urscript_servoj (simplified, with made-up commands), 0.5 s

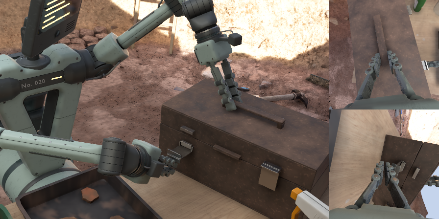R joints 105 17 -102 57 -22 72 -164, 629 95 66, -21 79 -57, -15 55 82, 5. L joints -33 140 56 86 105 -81 51, 637 279 202, 51 14 -85, 27 -96 0, 21. Torso joints 225. Camera 1253 -452 705, -67 55 -50, 61 79 6
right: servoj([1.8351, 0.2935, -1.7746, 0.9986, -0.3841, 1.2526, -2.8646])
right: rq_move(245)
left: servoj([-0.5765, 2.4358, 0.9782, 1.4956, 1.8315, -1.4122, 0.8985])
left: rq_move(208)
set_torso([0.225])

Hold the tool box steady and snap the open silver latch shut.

right: servoj([1.9858, 0.1633, -1.8359, 0.8643, -0.4799, 1.4026, -2.7424])
right: rq_move(241)
left: servoj([-0.5972, 2.4356, 0.9712, 1.4917, 1.8441, -1.4119, 0.8936])
left: rq_move(255)
